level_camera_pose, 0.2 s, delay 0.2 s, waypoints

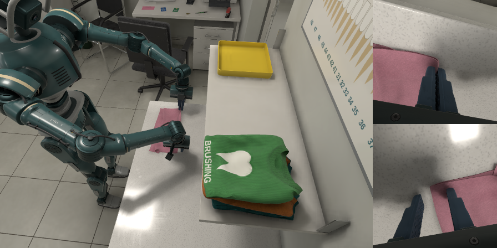R -44 886 553, -2 98 22, -99 -4 9, 34. L -30 870 798, -6 98 -19, 99 4 -10, 2. Base. Camera 1813, 0 78 62, 100 0 0
R489721388498598522401496509034 L493718449494598481599504490002 B500500500

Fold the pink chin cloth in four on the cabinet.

R489722388497598521401495509034 L493717450493598481599505490000
